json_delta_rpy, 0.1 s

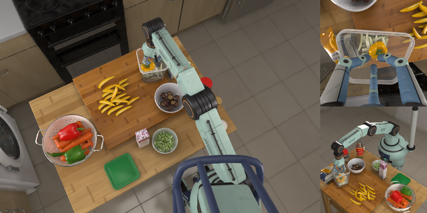R 667 4 170, 3 0 -100, 69 73 2, 21, tips 0 -18 146, 16 10 146, -16 10 147. Camera 112 319 1294, 27 -20 -94, -48 -88 4

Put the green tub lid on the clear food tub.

{"arm": {"position": {"x": -0.9, "y": 0.4, "z": 13.1}, "rotation": {"roll": 0.1, "pitch": -0.9, "yaw": 0.5}}}
